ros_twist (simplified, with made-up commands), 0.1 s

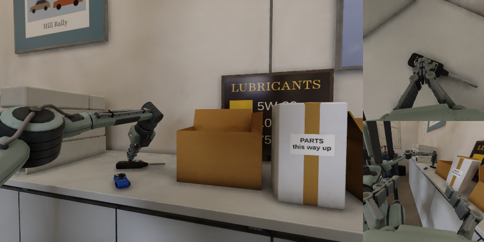R 309 -336 1198, 36 93 -7, 93 -37 -9, 116. L 796 441 1054, 39 59 -71, 84 -55 1, 0. Camera 154 26 1219, 96 29 -3, 29 -96 0

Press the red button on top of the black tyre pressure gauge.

right_twist: {linear: {x: 0.000, y: 0.000, z: 0.000}, angular: {x: 0.00, y: 0.00, z: 0.00}}
right_gripper: {position: 0.116}
left_twist: {linear: {x: 0.000, y: 0.000, z: 0.000}, angular: {x: 0.00, y: 0.00, z: 0.00}}
left_gripper: {position: 0.000}
